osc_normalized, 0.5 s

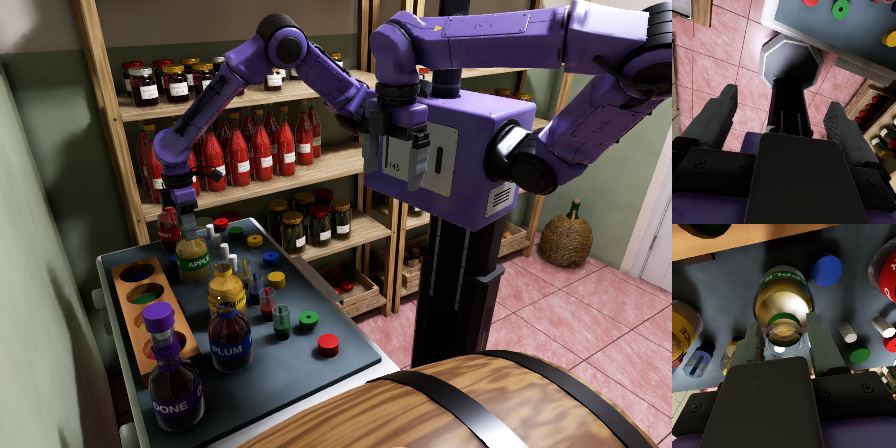R 518 -377 998, 0 0 -100, -16 -99 0, 47. L 322 102 1238, 0 0 -100, 0 -100 0, 94. Base. Camera 869 583 1522, -58 -67 -47, -75 66 0

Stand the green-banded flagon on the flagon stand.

[0.004, 0.003, -0.005, 0.001, 0.003, 0.002, 0.57, 0.000, 0.000, 0.000, 0.000, 0.000, 0.000, -1.00, 0.000, 0.000, 0.000]
